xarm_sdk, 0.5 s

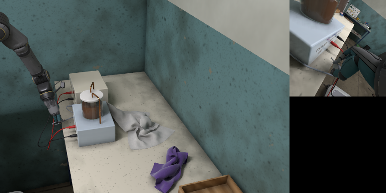R 436 -54 25, 24 1 -97, 0 -100 -1, 2, tips 16 28 91, 15 48 92, 6 38 53. Base. Camera 409 -1261 836, 29 82 -50, 95 -31 4
arm.set_servo_cartesian([436.0, -54.1, 24.6, -179.5, -13.6, 0.1])
arm.set_gripper_position(21)
arm.move_thumb(16.3, 28.1, 91.0)
arm.move_index(15.4, 47.8, 91.5)
arm.move_middle(5.6, 37.6, 53.3)
base.move(0.0, 0.0, 0.0)

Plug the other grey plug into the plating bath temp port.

arm.set_servo_cartesian([460.9, -54.7, 23.7, -180.0, -10.4, 7.7])
arm.set_gripper_position(0)
arm.move_thumb(15.9, 32.4, 89.4)
arm.move_index(15.7, 43.8, 89.5)
arm.move_middle(5.5, 37.6, 52.6)
